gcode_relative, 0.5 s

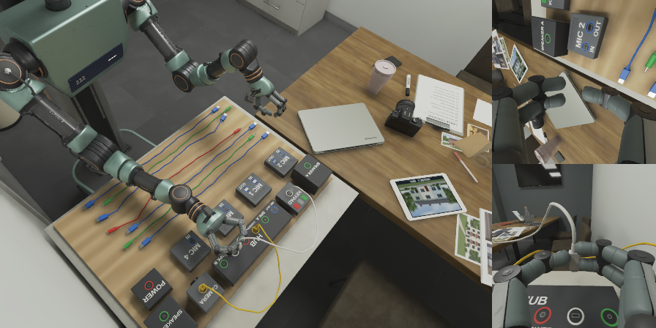R 840 -204 144, 99 -11 10, -11 -99 3, 6, tips 0 -12 129, 12 9 129, -12 12 130. L 688 237 175, 63 0 -78, -78 1 -63, 18, tips 0 18 129, 12 -17 130, -12 -17 130. Base. Camera 942 -467 1006, -23 48 -84, 84 54 8

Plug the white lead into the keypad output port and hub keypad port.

T1 G91 G1 X-9.2 Y2.5 Z-44.1 A0.0 B7.7 C-2.7 S0.0
T2 G91 G1 X0.0 Y0.0 Z0.0 A0.0 B0.0 C0.0 S18.2
